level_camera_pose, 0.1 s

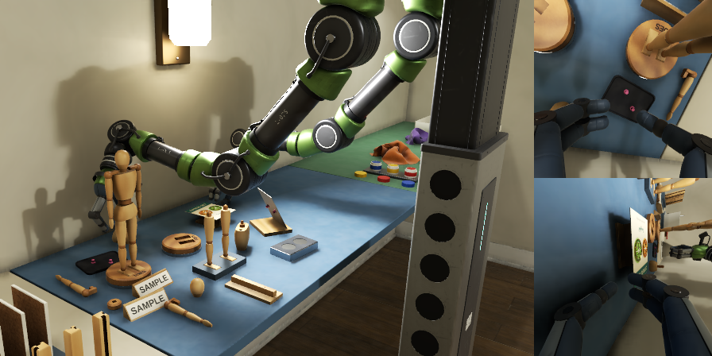R -148 559 1564, -44 46 -77, -23 -89 -40, 14, tips 0 -16 146, 12 15 147, -12 15 147. L -375 509 1188, 2 99 -17, -36 -15 -92, 32, tips 0 25 130, 12 -24 130, -12 -24 131. Base. Camera 594, 1 29 96, 100 -3 0
R463640641456546423477411460014t500500500i500500500m500500500 L406627547502599483464485408032t500500500i500500500m500500500 B500500500

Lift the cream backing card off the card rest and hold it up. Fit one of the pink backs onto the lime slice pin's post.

Rt500499499 L405636542499599487481487403031
